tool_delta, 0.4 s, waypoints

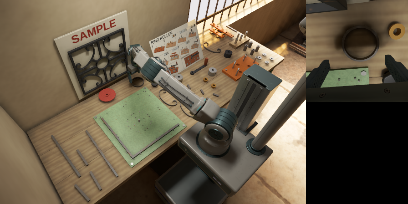R -100 1060 1036, 0 100 -1, 78 0 63, 104. Base. Camera 1134, 0 79 61, 100 0 0

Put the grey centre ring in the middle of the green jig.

R508510500500501500500 B500500500
